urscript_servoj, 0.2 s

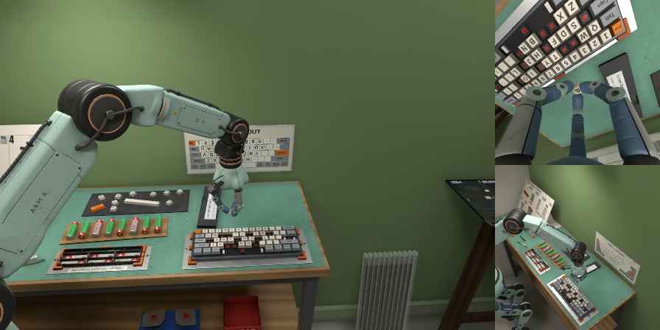R joints 37 35 76 7 61 -78, 457 -349 79, -1 0 -100, 78 62 -1, 13, tips 0 -15 147, 11 7 146, -12 8 148. Torso joints 180. Base. Camera -372 -505 716, 86 11 -50, 14 -99 1
servoj([0.6404, 0.6144, 1.3191, 0.1238, 1.0632, -1.3631])
rq_move(232)
set_thumb([0.000, -0.015, 0.147])
set_index([0.011, 0.007, 0.146])
set_middle([-0.012, 0.008, 0.148])
set_torso([0.180])
set_base([0.000, 0.000, 0.0000])

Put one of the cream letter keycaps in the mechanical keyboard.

servoj([0.6708, 0.6289, 1.2794, 0.1282, 1.0931, -1.0956])
rq_move(255)
set_thumb([0.000, -0.011, 0.145])
set_index([0.008, 0.005, 0.144])
set_middle([-0.007, 0.003, 0.145])
